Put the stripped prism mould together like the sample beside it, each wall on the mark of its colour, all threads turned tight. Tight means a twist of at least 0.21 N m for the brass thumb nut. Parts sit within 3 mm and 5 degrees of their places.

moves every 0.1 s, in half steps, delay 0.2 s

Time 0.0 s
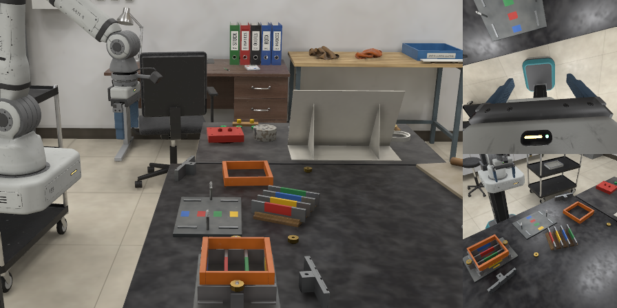C518 R431614635500600500485500401110e354508655

hold
B504500500
B514500500
B525500500
B530500500
B529500500
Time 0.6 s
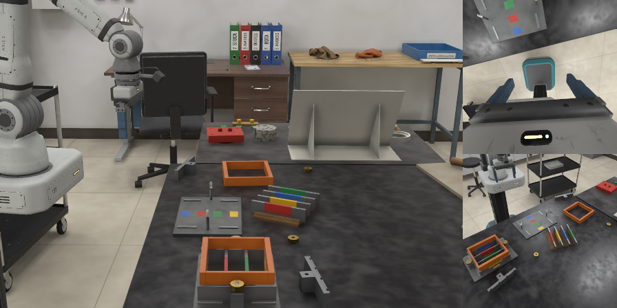C518 R435614634500600500485500401110e357508655

B521500500
B510500501
B510500505
B520500514
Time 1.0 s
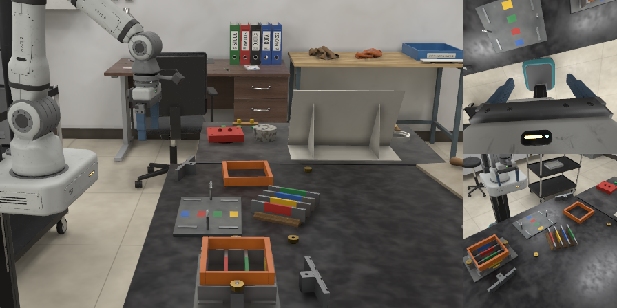C518 R446614632500600500485500401110e368508653

B530501524
R508504501 B537501532
B541501537
B539502538
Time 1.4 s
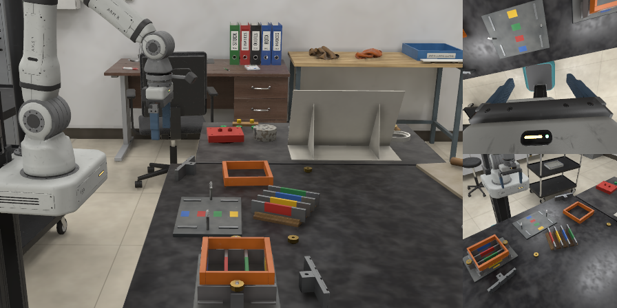C518 R456614634500600500488500401110e376508653

B533502536
B523502528
B512503515
R497498500
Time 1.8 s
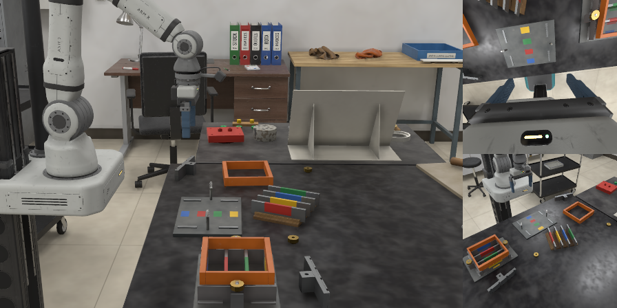C518 R474614641500600500497500400110e395508653

hold
hold
hold
hold
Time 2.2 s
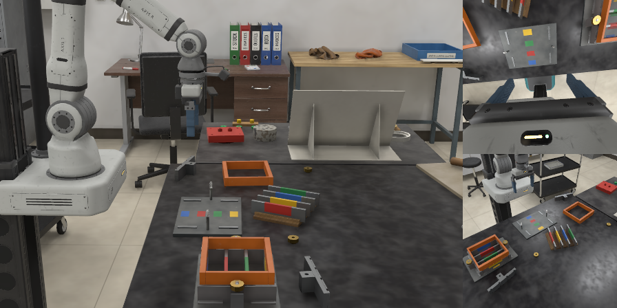C518 R474614642500600500498500400110e396508653

hold
R500500500
hold
hold
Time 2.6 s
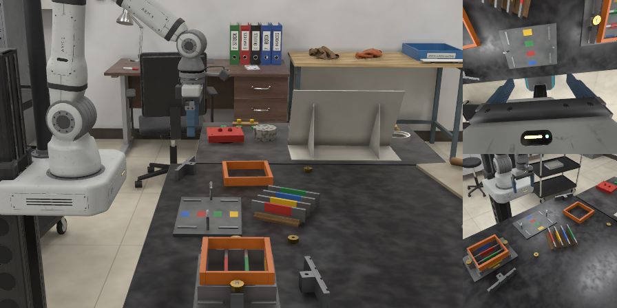C518 R475614642500600500498500400110e396508653

R517510479500506500460 B500500500
R534522456500514500460
R555536434500524500460
R565542421500530500465
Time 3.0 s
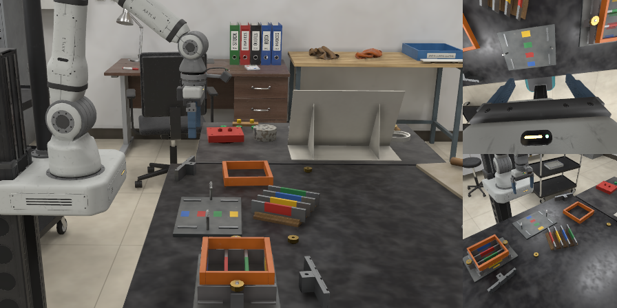C518 R478616637500600500493500400098e401509651

R569544413500534500500
R571546412499538498500
R571546412499542498500
R571546412499544498500
